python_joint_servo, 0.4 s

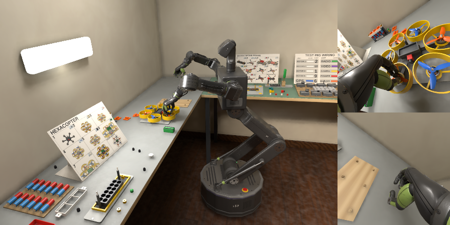R joints 92 86 -63 124 75 -93 54, 399 -393 1009, 1 0 -100, 94 -34 1, 11, tips 17 29 106, 18 65 108, 6 44 74, -10 40 66, -21 39 59. L joints 114 27 -117 118 -119 71 -75, 475 73 882, 5 0 -100, -99 -9 -5, 11, tips 20 -33 124, 25 -60 126, 6 -60 125, -10 -42 56, -22 -41 52. Torso joints 313. Base. Camera 310 1711 1590, 9 -91 -39, -99 -7 -8
right.servo_j([1.601, 1.494, -1.095, 2.159, 1.306, -1.621, 0.944])
right.gripper.move(0.011)
right.move_thumb(0.017, 0.029, 0.106)
right.move_index(0.018, 0.065, 0.108)
right.move_middle(0.006, 0.044, 0.074)
right.move_ring(-0.010, 0.040, 0.066)
right.move_little(-0.021, 0.039, 0.059)
left.servo_j([1.997, 0.468, -2.044, 2.061, -2.082, 1.247, -1.316])
left.gripper.move(0.011)
left.move_thumb(0.020, -0.033, 0.124)
left.move_index(0.025, -0.060, 0.126)
left.move_middle(0.006, -0.060, 0.125)
left.move_ring(-0.010, -0.042, 0.056)
left.move_little(-0.022, -0.041, 0.052)
torso.move(0.313)
base.move(0.000, 0.000, 0.000)

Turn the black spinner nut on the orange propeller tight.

right.servo_j([1.602, 1.491, -1.094, 2.161, 1.307, -1.625, 0.947])
right.gripper.move(0.010)
right.move_index(0.017, 0.065, 0.108)
right.move_middle(0.006, 0.044, 0.073)
left.servo_j([1.921, 0.166, -1.974, 1.713, -1.712, 1.746, -0.691])
left.gripper.move(0.015)
left.move_thumb(0.016, -0.032, 0.124)
left.move_index(0.024, -0.062, 0.125)
left.move_middle(0.006, -0.062, 0.125)
left.move_ring(-0.010, -0.041, 0.061)
left.move_little(-0.022, -0.040, 0.055)
